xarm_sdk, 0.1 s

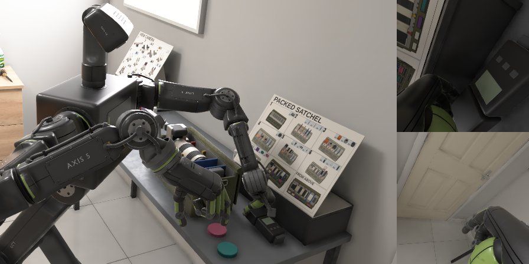R 422 -350 364, 17 3 -98, 97 17 17, 41, tips 15 8 124, 15 85 126, 6 44 74, -10 41 66, -22 39 59. L 513 245 44, -34 33 -88, -70 -71 1, 37, tips 15 -10 124, 15 -80 125, 6 -44 66, -10 -40 58, -21 -40 53. Base. Camera 509 -1010 814, -16 91 -38, 97 22 12
right.set_servo_cartesian([422.1, -350.2, 363.8, 170.0, 0.0, 99.9])
right.set_gripper_position(367)
right.move_thumb(14.9, 8.0, 124.5)
right.move_index(15.1, 85.2, 125.6)
right.move_middle(6.3, 43.6, 74.2)
right.move_ring(-10.3, 40.6, 65.5)
right.move_little(-21.6, 39.3, 59.1)
left.set_servo_cartesian([513.2, 244.6, 44.4, 179.3, 28.2, -44.9])
left.set_gripper_position(328)
left.move_thumb(15.3, -9.9, 124.2)
left.move_index(15.2, -80.2, 125.5)
left.move_middle(6.2, -43.8, 66.1)
left.move_ring(-9.6, -40.4, 58.5)
left.move_little(-21.3, -40.0, 53.1)
base.move(0.0, 0.0, 0.0)

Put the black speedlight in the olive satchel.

right.set_servo_cartesian([421.5, -350.6, 363.6, 170.0, 0.1, 99.8])
right.set_gripper_position(369)
right.move_thumb(14.8, 8.1, 124.5)
right.move_index(15.2, 85.5, 125.6)
right.move_middle(6.3, 43.7, 74.3)
right.move_ring(-10.3, 40.6, 65.4)
right.move_little(-21.3, 39.3, 59.1)
left.set_servo_cartesian([524.2, 232.4, 80.7, 179.3, 23.7, -44.7])
left.set_gripper_position(200)
left.move_thumb(15.1, -20.5, 123.5)
left.move_index(16.1, -69.4, 124.5)
left.move_middle(6.2, -43.8, 63.7)
left.move_ring(-9.7, -41.0, 57.5)
left.move_little(-21.2, -40.8, 51.5)
base.move(0.0, -0.2, 0.0)
